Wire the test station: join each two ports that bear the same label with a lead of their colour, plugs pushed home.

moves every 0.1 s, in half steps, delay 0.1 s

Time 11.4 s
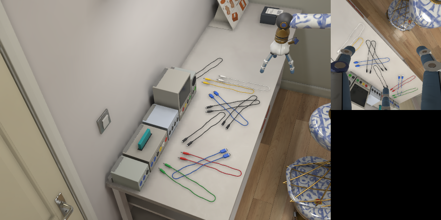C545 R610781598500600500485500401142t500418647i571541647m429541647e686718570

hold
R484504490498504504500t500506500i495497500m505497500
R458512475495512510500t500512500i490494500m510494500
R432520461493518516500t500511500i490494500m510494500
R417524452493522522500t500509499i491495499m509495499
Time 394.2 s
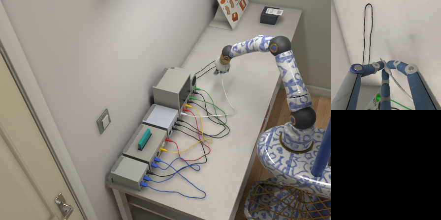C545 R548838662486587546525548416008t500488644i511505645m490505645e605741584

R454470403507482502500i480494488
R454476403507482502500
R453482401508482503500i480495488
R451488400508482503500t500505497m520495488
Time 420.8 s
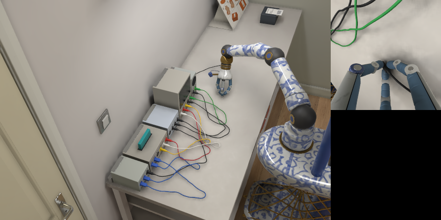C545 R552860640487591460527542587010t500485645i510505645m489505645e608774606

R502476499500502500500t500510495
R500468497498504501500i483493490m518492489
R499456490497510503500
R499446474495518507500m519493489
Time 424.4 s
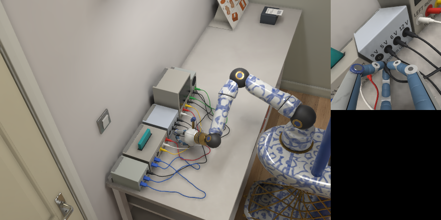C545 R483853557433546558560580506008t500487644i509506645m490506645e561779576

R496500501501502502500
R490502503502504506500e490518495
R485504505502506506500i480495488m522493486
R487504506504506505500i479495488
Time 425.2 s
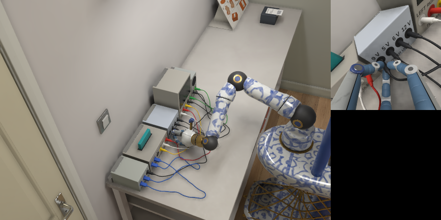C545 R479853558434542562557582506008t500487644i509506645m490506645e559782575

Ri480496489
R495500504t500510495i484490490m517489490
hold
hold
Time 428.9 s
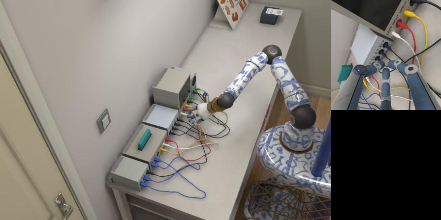C545 R503837573435571528565571472007t500490647i511507647m490506647e605765601

R546498594499494496500i495497499m505497499e594494512
R545500596499494496500t500502499i498499499m503498498e587498507
R545500596499496496500t500506497i494496497m507495496e578494499
R545498596499496496500e566490491
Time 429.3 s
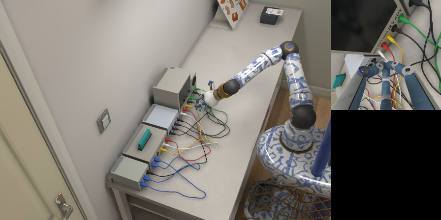C545 R513837593436573524568568474000t500493648i508505647m493505648e625764604

R542500596499496496500e558492490
R541502597499496496500e547502494
R535504599499496496500e538514502
R530508600499494496500e528530511
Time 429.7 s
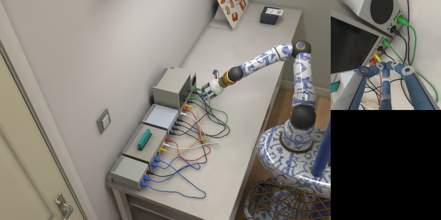C545 R523837614438575522571566476000t500494647i507504647m494504648e638763602

R520514601499494496500e517548520
R513520602499496496500e504558523
R500526602500496494500m506496496e485566526
R491530600502496496500t500505497
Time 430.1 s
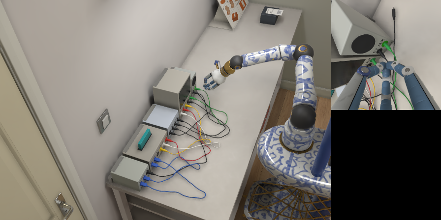C545 R528840636439578518574563477000t500494647i507504647m494504648e642773606

R478534595502496496500
R469534590502496496500
R454532579502496496500t500504498
R444530564502496496500m506497497
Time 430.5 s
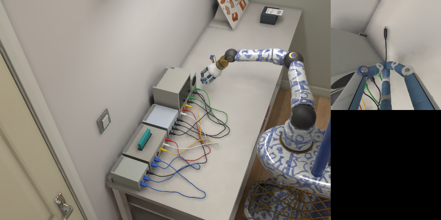C545 R524848657441580515577561480000t500494647i507504647m494504647e633787611

R443522538502498496500
R450512519
R471504506
R488500502503500500500
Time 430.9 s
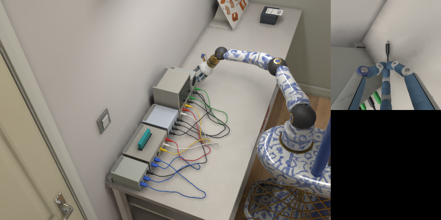C545 R513853667443581513579559481000t500493647i507504647m494504648e615795611

R497498500
R499498498
R499502498i495497497
R492514499m505497497
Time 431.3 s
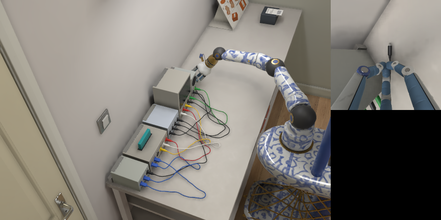C545 R512853667443581514579559482000t500493647i507504647m494504648e614796611

R483528499
R483532499
R490526501500500500500
R496518501
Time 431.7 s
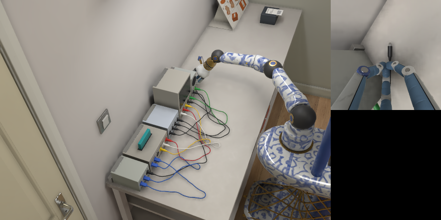C545 R509858667443581514579559482000t500493647i507504647m494504647e611798611

R500514500
R510508499t500507496i491495495m510495494
R519504497t500515491i482490487m519489486
R529502497t500523485i474486479m527485477
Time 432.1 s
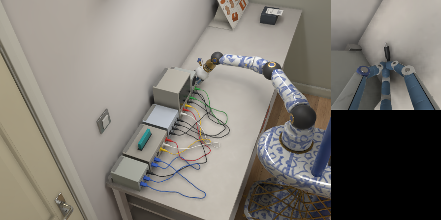C545 R509861667443581514579559482000t500493647i507503646m494504647e611800611

R536502496499502498500
R540500495497508497500m526484479
R542500493499514496500
R542500491499518496500t500523486
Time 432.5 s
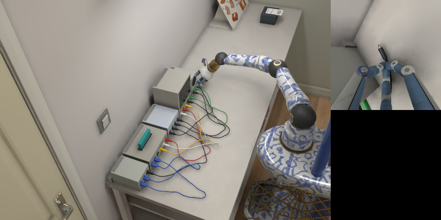C545 R516861666444581515579558479000t500494646i506502646m496504646e618798612

R542500488498518494500
R542500488496518493500
R541502489496518493500
R539502488498518494500m526484478
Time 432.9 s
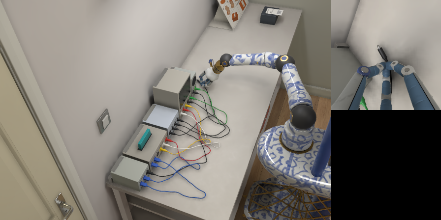C545 R526861664449584522577555468000t500494647i506502646m496504646e626790612

R541500486496518495500e525472495
R541500486496518495500e522474495
R539502488498518494500e518472493
R539500488496518493500
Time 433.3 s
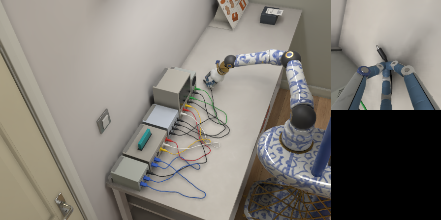C545 R535861661456586527573552456000t500494647i506502646m496504646e632783610

R538500486495518494500
R535502489496516495500
R528502489497512497500
R516502494497508497500
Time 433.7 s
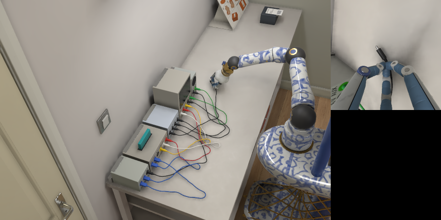C545 R543861658462588530569548446000t500494647i506502646m496504646e635776608

hold
hold
hold
R500488500t500522486m525484479
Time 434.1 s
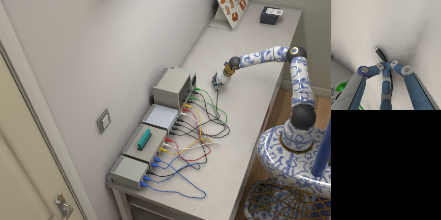C545 R545861658464588531567547443000t500494647i506502646m496504646e636775608

R500476500499502498500t500514490i482491487m517489486
R498472501495514494500t500499497i497500496m501498496
R497474503491526492500t500489500i508506500m490504500
R497474503488532489500t500488501i509507501m489505501
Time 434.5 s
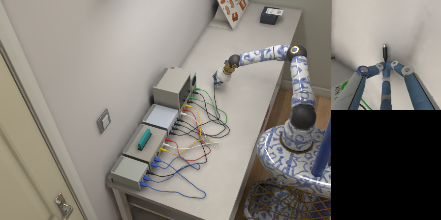C545 R546857658468590531565545439000t500493646i507503646m495504646e635772607

R500472503488532489500t500491501i508506502
R500474503487532490500m495503501
R498476504488530492500
R500484503492518494500
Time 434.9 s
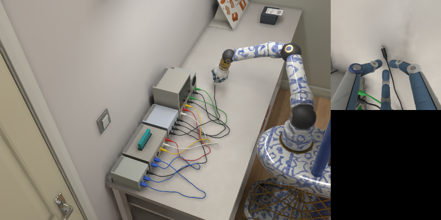C545 R546852658481594528551534421019t500482647i515509646m485509647e627769606

hold
R500500500
hold
R499500498500502500500
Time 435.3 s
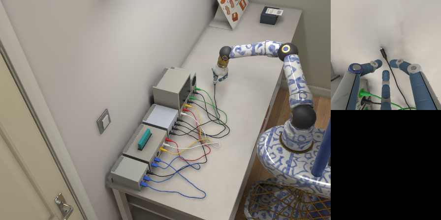C545 R546850659486596526546530416021t500482646i516509647m484509647e624768606

R495500497500512500500
R490500498500522500500
R490500498500528500500
R494500500500532500500e479498497
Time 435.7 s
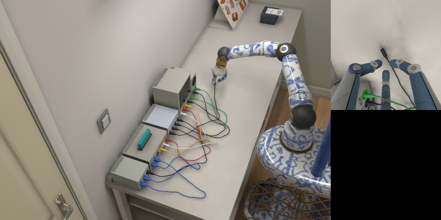C545 R544850658489596527536529411021t500482646i516509647m484509647e621768605

R497498500500534500500
R496500498500534500500
R496500498500534500500
R496498498500534500500
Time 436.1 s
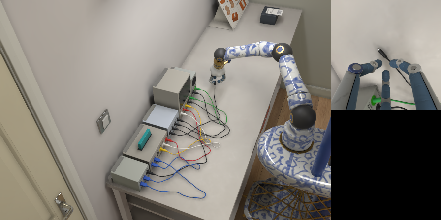C545 R544850658496596529512529405021t500482646i516509647m484509647e616767604

R496500498500532500500
R493500498500528500500
R496500498502516499500
hold
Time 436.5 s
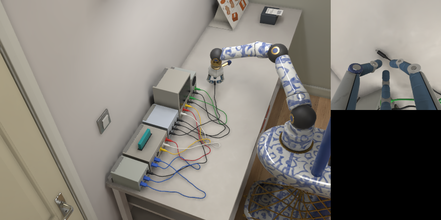C545 R543850658503596529491530405021t500482646i516509647m484509647e611767603

R500498500500500500500
hold
R500504503
R501520517497500500500
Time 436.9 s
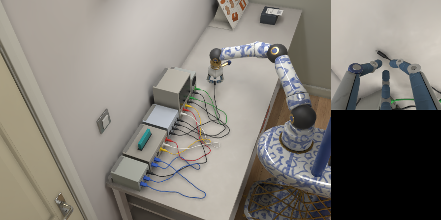C545 R543850658503595530490530405021t500482646i516509647m484509647e610767603

R503538531
R504544533497500500500
R502538524
R499526511
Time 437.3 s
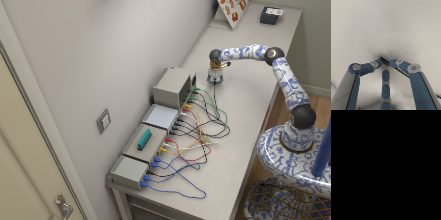C545 R544858664503596527490528404021t500482646i516509647m484509647e608773605

R500516503
R500510500
R501508502
R501508504497498500500
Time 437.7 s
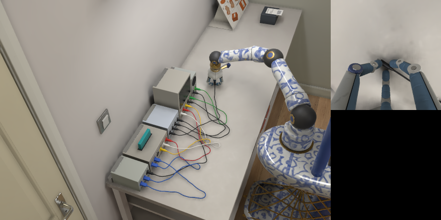C545 R543860665503596528490528405020t500482646i516509647m484509647e607776606

R502506506496498501500
R502506509494500500500i501500500
R501506507494500500500t500498502
R498506504496500501500t500497502
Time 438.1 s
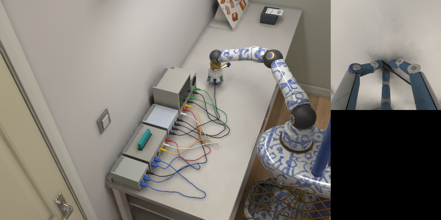C545 R544861666503597525491525404019t500483646i516509646m485509647e607777606

R501506502m499500500
hold
Rt500497501
hold
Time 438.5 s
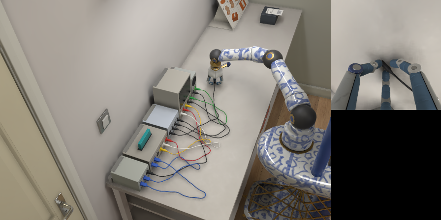C545 R544860666502597525491525404021t500482646i516509647m484509647e607778607

R500506500500500500500t500499501i498499500m502499500
R500506500504500499500i496498500m504498500
R501506502509500498500i496498500m504498500
R500506503514500498500t500499500i496498500m504498500
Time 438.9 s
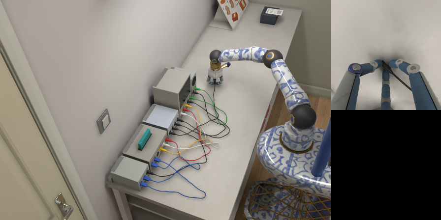C545 R544861666503596527491527404018t500481647i514508646m486508647e607777607

R501506502520500499500i496498500m504498500e506486498
R500506500518500500500i501500500m502499500
R501506502513500500500t500505498i497499498m503499498
R500502503507500499500t500508497i493497496m507497496
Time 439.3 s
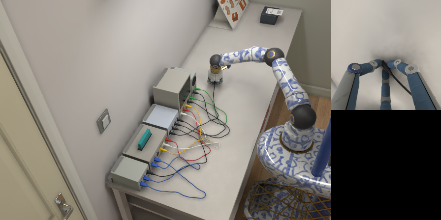C545 R544861666503592539491539408015t500480647i512506646m489506646e608774606

R500498503t500510496i490495495m510495494
R501496502i490495495
Rt500505498i490495495
Rm510496495
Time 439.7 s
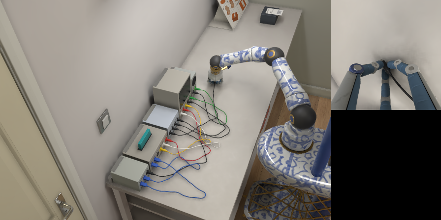C545 R544860667504591541492541409010t500486645i511506645m490505645e608773605

Ri490495495
R499498498t500506497i487494493m512495493
R500490500t500510496i483492490m517493490
R500480500t500510495i482492489m518493489
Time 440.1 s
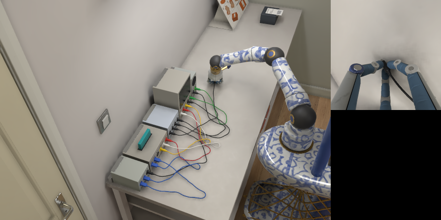C545 R544860667504591541492541409009t500486645i511505645m490504645e608773605

R502470496502500499500
R502462490502498499500
R506450474503494497500i482492489
R511440454506492498500i481492488
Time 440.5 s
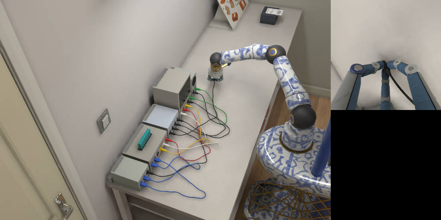C545 R544853665504591542493542410008t500487644i511506645m490504645e609769604

R515438432509490498500m518494489
R520444415509486498500
R522452405507486499500
R522458400507486499500e536428446
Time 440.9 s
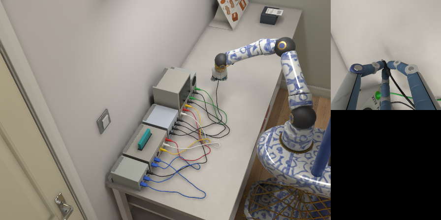C545 R547840650500588548501548412008t500487644i510506645m490505645e615753596

R521460398508486501500e533434443
R518464398507486502500
R510468394505486503500t500508496m519495489
R501474394505484503500
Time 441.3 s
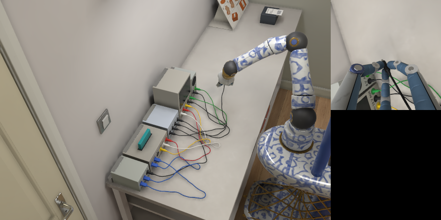C545 R551832628494584554510554417008t500487644i510506645m490505645e622738583

R490480393507484505500e501456436
R482484392507484505500i480493488m519495489e493466443
R470490394505484506500e484474450
R463496398504484507500e478482461
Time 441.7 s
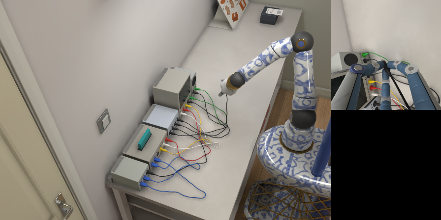C545 R548827605484580558517560422008t500487644i510506645m491505645e622727569

R458498399505484509500e471490472
R456500399505482509500t500507497m519495489e466494479
R454500400503482510500e463498484
R455502401502482512500e460502490
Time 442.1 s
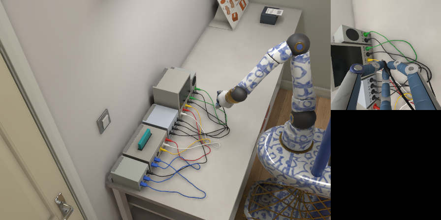C545 R538827583472576558523565427008t500487644i510506645m491505645e616725561

R455502401502480512500e457506492
R455502401502480512500m520495489e451510495
R452502404502480512500e442514497
R448506408502480514500e435522500
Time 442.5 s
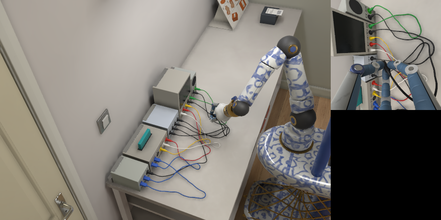C545 R528827562457571555527569432008t500487645i510506645m491505645e606726559

R440512414500480516500i480493487e428530501
R434518420499478514500i479493487m520495488e423538502
R425522427499478514500t500506497e419546503
R421526436500476516500i480493488e420552502
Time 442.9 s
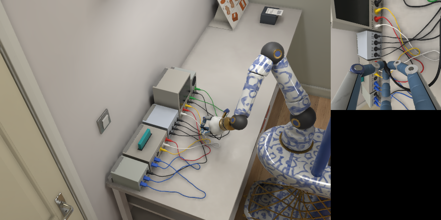C545 R514830543442566548530572437008t500487645i510506645m491506645e590732559

R417532442499476517500e424556504
R413534451496476517500e431560506
R411538457496476517500e438564508
R412538459497474518500e444568508
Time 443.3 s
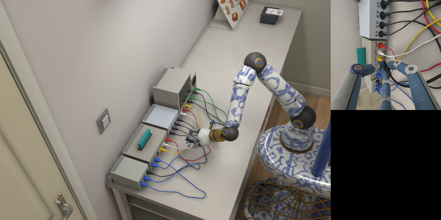C545 R495837531428559536532575442008t500487645i510506645m491506645e573744560

R411542463497474518500
R412544470496474517500
R425544485495476515500i479494487
R442540497495480512500t500505498
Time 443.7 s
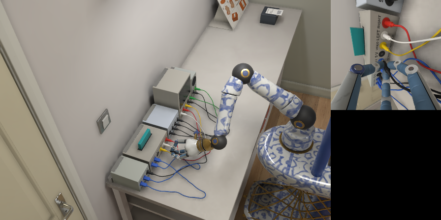C545 R475846522416550521533577446008t500487645i510506645m491506645e561759561

R458532507497488508500
R471524512498494507500
R485514510
hold
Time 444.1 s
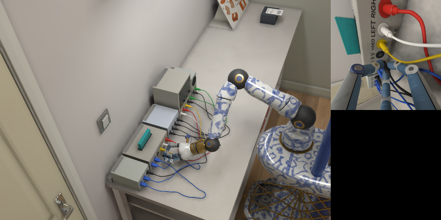C545 R467853523412545513533578447008t500487645i510507645m491506645e557770564

Rt500511494i484490489m516490489
Ri484490490
hold
hold
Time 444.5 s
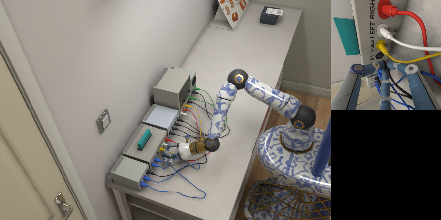C545 R467853523412545513532578447007t500487645i510506645m491505645e557771565

hold
R495502504503494503500e504516520
R491502508504488507500e507532536
R489502512502488509500e507528533
